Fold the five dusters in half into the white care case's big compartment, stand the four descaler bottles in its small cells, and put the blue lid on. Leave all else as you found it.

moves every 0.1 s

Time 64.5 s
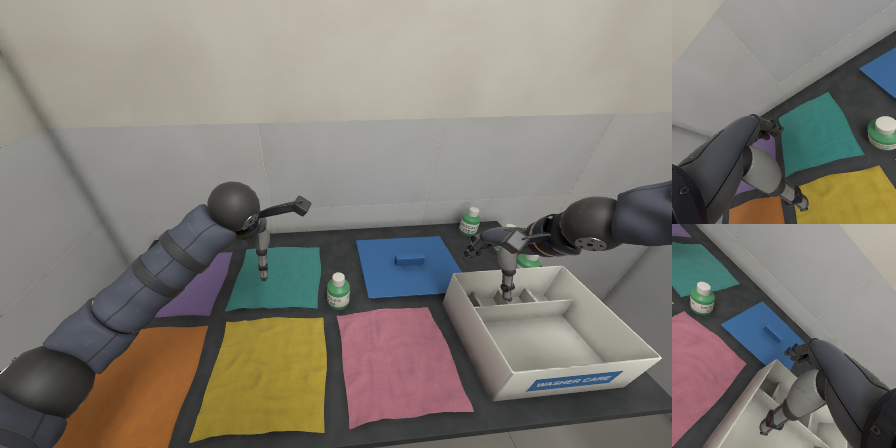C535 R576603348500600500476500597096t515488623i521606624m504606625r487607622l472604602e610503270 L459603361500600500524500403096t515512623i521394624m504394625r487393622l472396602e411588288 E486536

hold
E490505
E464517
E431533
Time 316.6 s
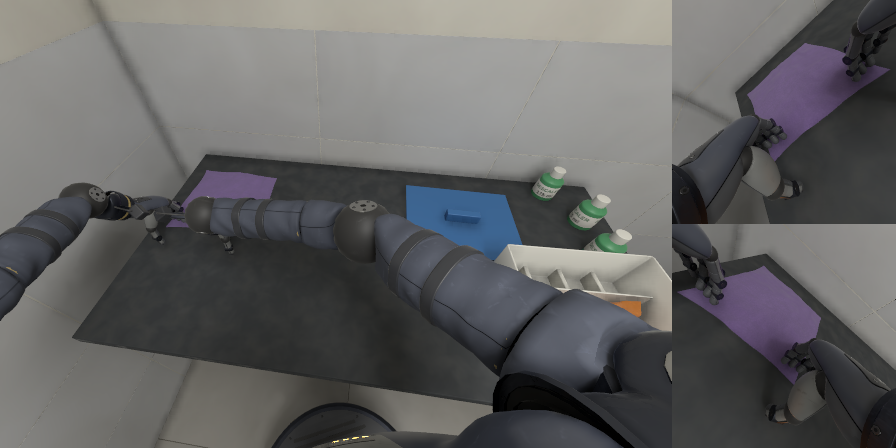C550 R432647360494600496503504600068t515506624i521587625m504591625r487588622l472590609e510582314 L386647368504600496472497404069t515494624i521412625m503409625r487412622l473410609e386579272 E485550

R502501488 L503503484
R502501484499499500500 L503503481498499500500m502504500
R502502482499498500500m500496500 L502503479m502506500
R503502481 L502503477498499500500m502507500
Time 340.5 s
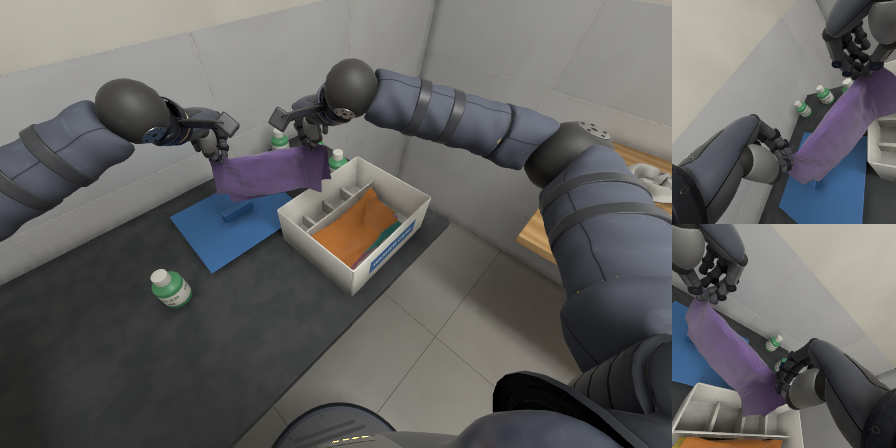C550 R485584375494597522450478584000t516542622i521556624m504556625r487553622l473555609e578558327 L441584365495597522494521402000t516459623i521445625m504445624r488449622l473447609e384561276 E485550

R506500501500497500500 L507499497500498500500
R510499502500496500500 L512499495500496500500
R513499502500495500500 L516499494500495500500
R517500502499493500500 L521500492500494500500
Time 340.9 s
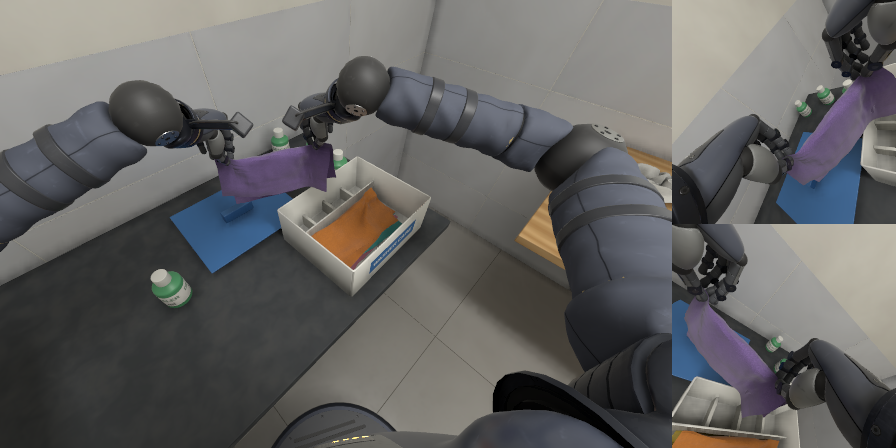C550 R489584376493597522445478581000t516542622i521556624m504556625r487553622l473555609e583558326 L445584363494597521499521402000t516459623i521445625m504445624r488449622l473447609e386561279 E485550

R520500502499492500500 L524500491499493500500
R522499503499491500500 L526499490499492500500
R523499502500491500500 L528499490499492500500
R524499502500492500500 L530499489499492500500
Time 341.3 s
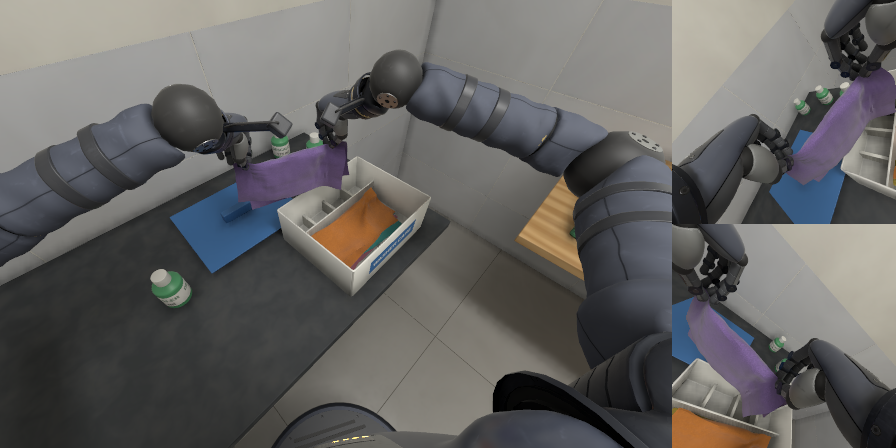C550 R498584377491598520435479573000t516542622i521556624m504556625r487553622l473555609e592558321 L456584359492598520510520403000t516459623i521445625m504445624r488449622l473447609e394561285 E485550

R524499501499492499500 L530499489499492500500
R525499501499491499500 L531499489500492500500e528496518
R525499501499491500500 L531499489500492500500e529495517
R526500501499492500500 L532499489499491500500e531491517
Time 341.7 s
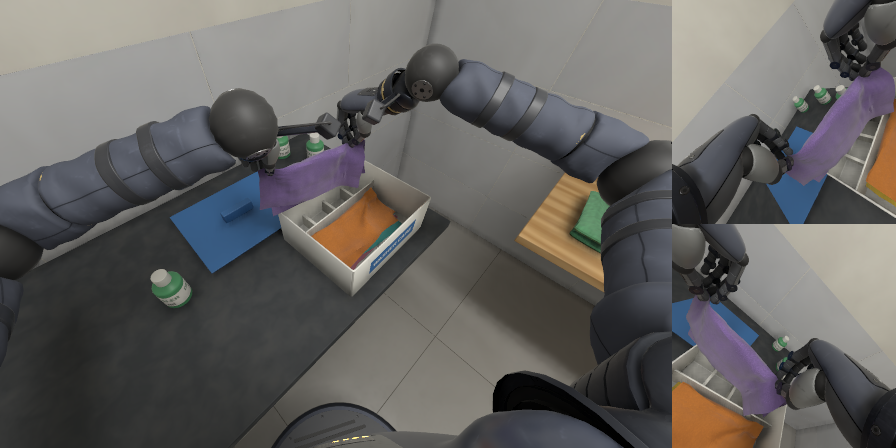C550 R508583377489598518426480565000t516542622i521556624m504556625r487553622l473555609e600558316 L469584354490598518522520404000t516459623i521445625m504445624r488449622l473447609e405560293 E485550

R526500501499492500500 L533499489499491500500e532484516
R526499500499492500500 L533499490499492499500e531475514
R525498500500492500500e508499493 L533499490500492499500e531471512
R525499499500492499500e513498489 L533500489500492499500e533472510
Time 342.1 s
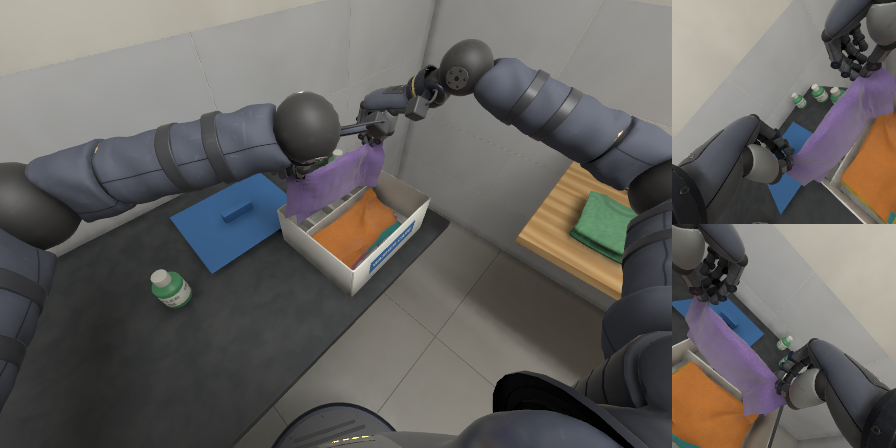C550 R519583377488598515419481556000t516542622i521556624m504556625r487553622l473555609e607558311 L483583349489598516534519408000t516459623i521445625m504445624r488449622l473447609e419551299 E485550

R525499498499492499500 L532499489499492499500e534471507
R526499498499493499500 L532498489499493499500e536473505
R526500496499494499500 L533498489499494500500e536473502
R525499493499494499500 L532499487499495500500e536474500
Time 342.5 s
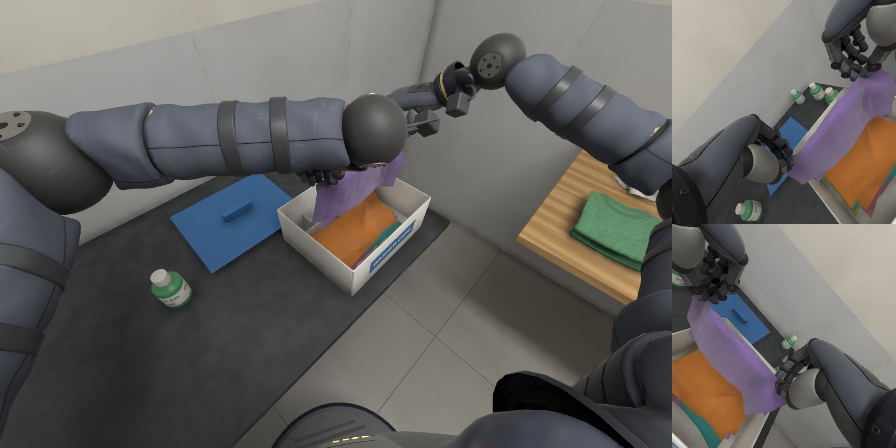C550 R530583376487598513414482547000t516542622i521556624m504556625r487553622l473555609e612557305 L497583345488598514544518412000t516459623i521445625m504445624r488449622l473447609e434539301 E485550

R525500491499494499500 L530500486499497500500e533477498
R522502491500496499500 L525502487498499500500e527487498
R517506490500498498500 L520506489
R512507492500498498500 L513507492498501500500
